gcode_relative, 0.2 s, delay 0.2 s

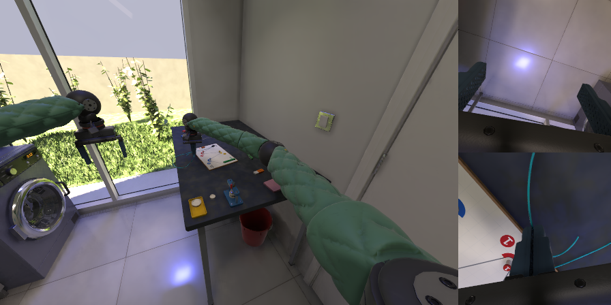R 1011 -222 48, 0 0 -100, 30 95 0, 1. L 839 162 199, 0 0 -100, 0 100 0, 110. Camera 148 -40 511, 79 -39 -48, -44 -90 1

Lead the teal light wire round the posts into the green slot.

T1 G91 G1 X2.0 Y-27.0 Z0.5 A0.0 B0.0 C-18.3 S0.0
T2 G91 G1 X-0.2 Y-0.1 Z0.2
